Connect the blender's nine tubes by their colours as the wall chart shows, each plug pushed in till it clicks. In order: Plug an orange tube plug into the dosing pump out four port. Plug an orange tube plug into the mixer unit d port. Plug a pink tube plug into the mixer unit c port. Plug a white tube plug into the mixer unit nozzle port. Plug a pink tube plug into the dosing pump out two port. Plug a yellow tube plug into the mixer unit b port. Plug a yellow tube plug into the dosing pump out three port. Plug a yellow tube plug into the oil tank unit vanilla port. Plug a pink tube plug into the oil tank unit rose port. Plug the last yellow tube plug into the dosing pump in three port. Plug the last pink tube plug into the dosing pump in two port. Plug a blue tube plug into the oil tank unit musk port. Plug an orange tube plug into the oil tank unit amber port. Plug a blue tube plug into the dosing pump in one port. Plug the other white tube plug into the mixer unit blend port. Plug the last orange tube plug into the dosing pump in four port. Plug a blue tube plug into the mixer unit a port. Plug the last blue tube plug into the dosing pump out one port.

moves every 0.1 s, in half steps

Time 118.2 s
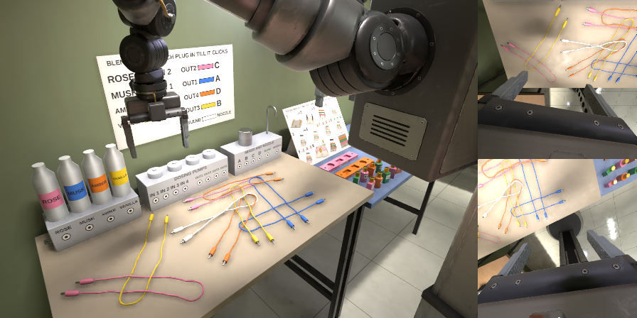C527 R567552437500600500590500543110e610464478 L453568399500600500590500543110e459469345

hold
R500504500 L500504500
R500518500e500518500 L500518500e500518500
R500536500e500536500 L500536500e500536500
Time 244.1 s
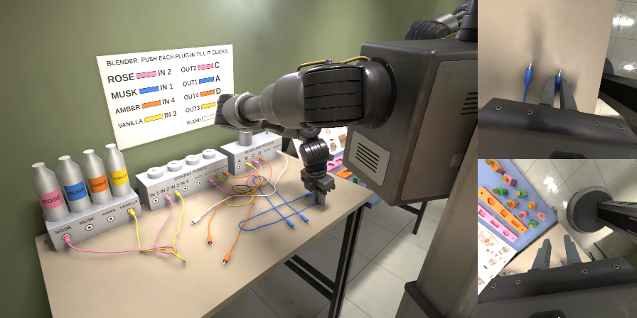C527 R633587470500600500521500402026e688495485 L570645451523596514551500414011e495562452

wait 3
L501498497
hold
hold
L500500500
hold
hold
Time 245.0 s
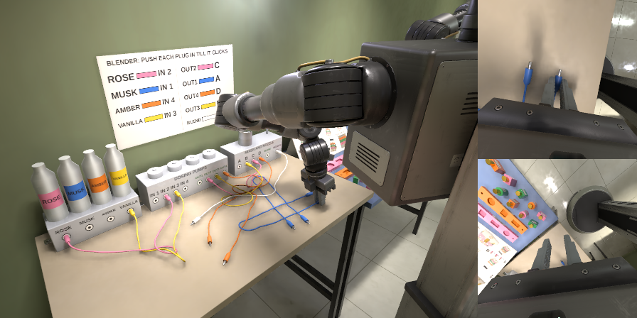C527 R633587470500600500521500402026e688495485 L570645451523596514551500414011e495562452

L493470500
L481438500
L451418500e450420495
L419420498e415416465
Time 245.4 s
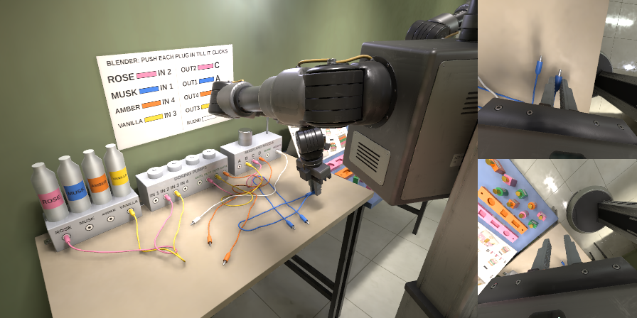C527 R634587470500600500521500402026e688495485 L563633451523596514551501414011e491553453

L392434495e388430427
L378452492e379450398
L370466490500494500500e379462374
L370474490500486500500e394468363
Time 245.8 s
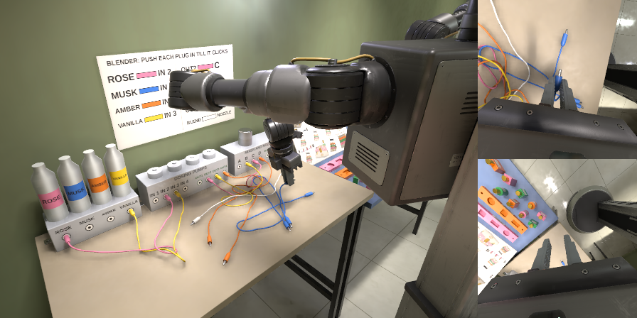C527 R633587470500600500521500402026e688495485 L538623449523596514553500415011e467541433

L372482489500476500500e412474359
L372486489500466500500e431476359
L369488484498458501500
L368490482498456501500
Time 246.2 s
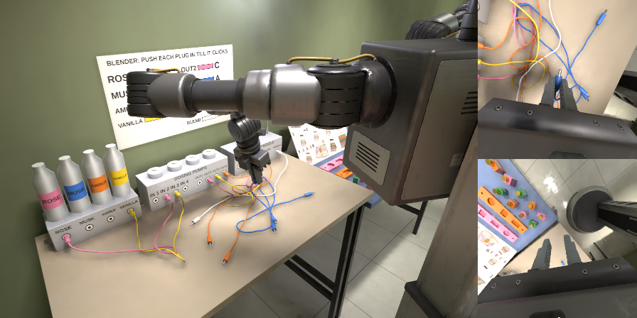C527 R633587470500600500521500402026e688495485 L511620447519596519573500431011e451536404

L368492479501454502500
L372494477501452502500
L370494474498448501500
L371496473498446501500
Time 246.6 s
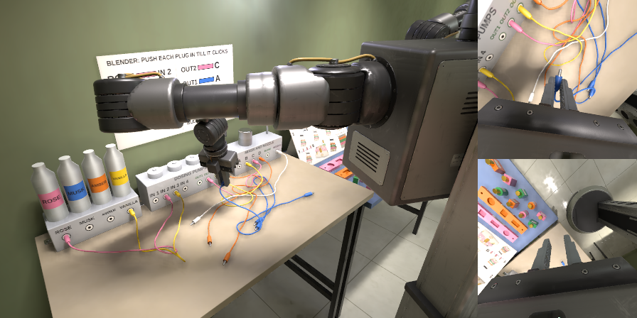C527 R633587470500600500521500402026e688495485 L487619443512596524590500456011e447534378

L372496470501444502500
L372498466501444502500
L374498462498444501500
L373500460498444501500
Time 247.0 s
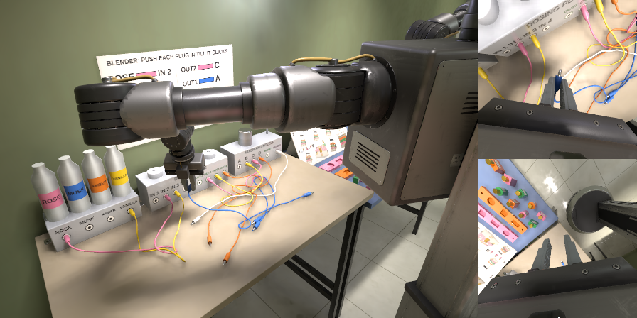C527 R633587470500600500521500402026e688495485 L457618435500597526600499500011e448533361

L375500456498444501500e511500453
L378502453501444502500e511502461
L377502448501444502500e511504468
L378506445498446501500e506502480
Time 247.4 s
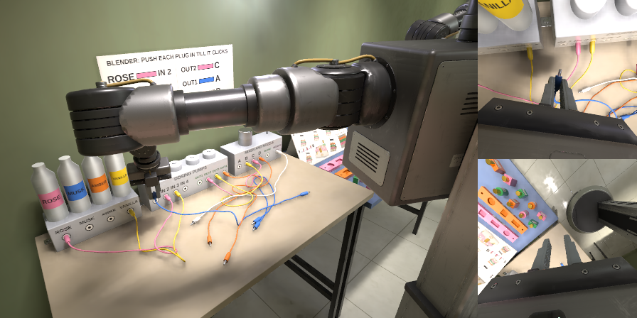C527 R633587470500600500521500402026e688495485 L432619425490597524592499539011e450533352

L380508442498448501500
L383514438498454501500
L388520439501472502500
L392530441501488502500
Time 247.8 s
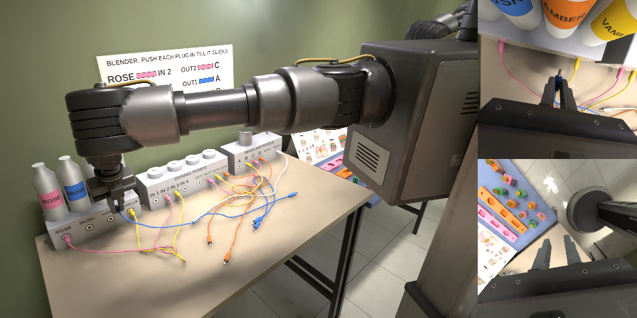C527 R633587470500600500521500402026e688495485 L407622412485597521578499562011e450533351

L402548450
L417564464
L446564484
L471552499
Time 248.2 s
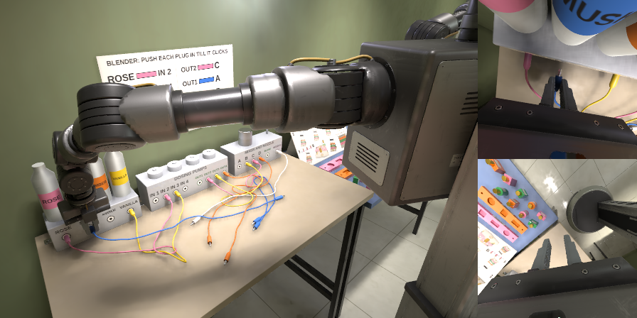C527 R633587470500600500521500402026e688495485 L392634406485597520578499563011e448535360

L491530505
hold
hold
hold
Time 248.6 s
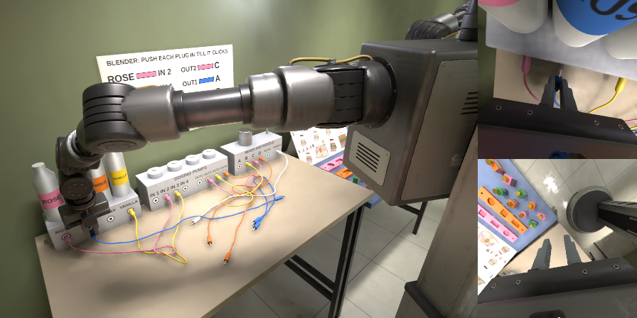C527 R633587470500600500521500402026e688495485 L392637406484597520578500563011e448536363

hold
hold
L501500502
L502500503
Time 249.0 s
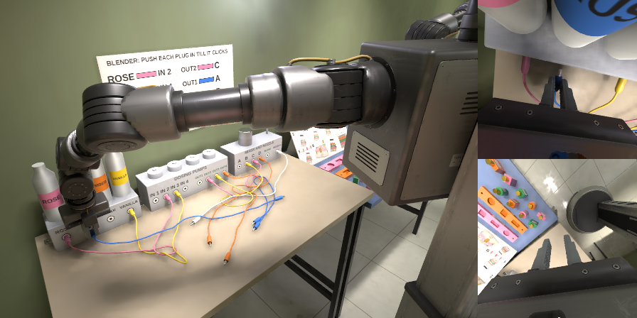C527 R633587470500600500521500402026e688495485 L392637406484597520578500563011e448536363

hold
hold
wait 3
L497500502
L494500506
